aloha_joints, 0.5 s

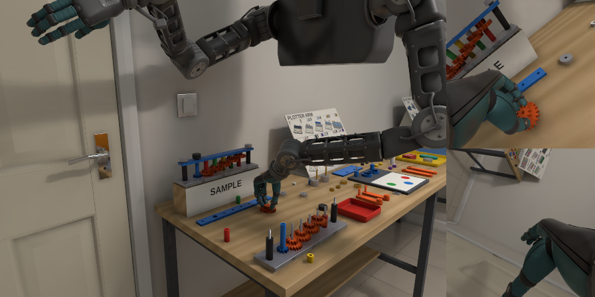R joints 63 11 -46 79 0 -80 -29, 744 -135 534, 53 -72 -44, 75 64 -15, 96, tips 15 -12 123, 21 106 124, 4 106 125, -13 107 122. L joints 5 22 -69 98 35 -47 -37, 195 -70 27, 0 0 -100, 7 100 0, 21, tips 15 -29 124, 24 -66 126, 6 -63 126, -10 -42 58. Torso joints 634. Base. Camera 923 579 451, -62 -75 -23, -77 64 -2
[0.091, 0.388, -1.199, 1.706, 0.610, -0.818, -0.648, 0.22, 0.015, -0.029, 0.124, 0.024, -0.066, 0.126, 0.006, -0.063, 0.126, -0.010, -0.042, 0.058, 1.102, 0.185, -0.796, 1.384, -0.005, -1.390, -0.512, 1.00, 0.015, -0.012, 0.123, 0.021, 0.106, 0.124, 0.004, 0.106, 0.125, -0.013, 0.107, 0.122, 0.634, 0.000, 0.000, 0.000]

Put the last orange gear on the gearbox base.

[0.103, 0.597, -1.179, 1.923, 0.745, -0.882, -0.746, 0.06, 0.016, -0.036, 0.122, 0.023, -0.060, 0.125, 0.006, -0.061, 0.124, -0.010, -0.042, 0.058, 1.102, 0.185, -0.796, 1.383, -0.005, -1.389, -0.512, 1.00, 0.015, -0.012, 0.123, 0.021, 0.106, 0.124, 0.004, 0.106, 0.125, -0.013, 0.107, 0.122, 0.634, 0.000, 0.000, 0.000]
